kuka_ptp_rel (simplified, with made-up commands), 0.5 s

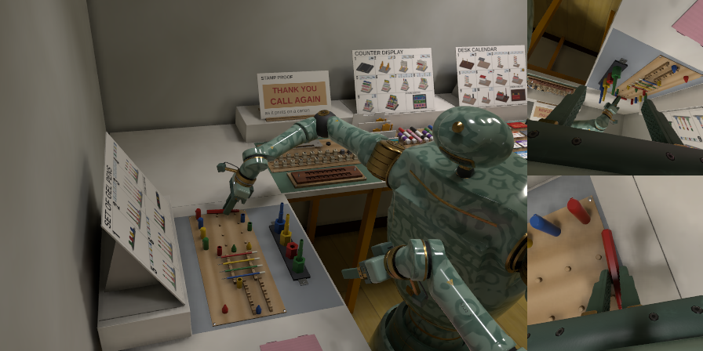R joints 123 97 -123 106 -130 66 20, 459 -569 16, 39 -16 -90, -38 -92 0, 14. L joints 91 38 -65 130 115 -76 21, 385 -7 197, -2 -71 -71, 100 -2 0, 80. Torso joints 218. Base. Camera 990 510 901, -45 -72 -53, -87 50 5

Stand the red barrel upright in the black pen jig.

R: PTP_REL {A1 1.05, A2 -0.09, A3 7.69, A4 1.58, A5 2.43, A6 14.02, A7 -6.23}
R: GRIP(9.5)
L: PTP_REL {A1 -0.03, A2 0.02, A3 0.01, A4 -0.02, A5 0.02, A6 0.00, A7 -0.05}
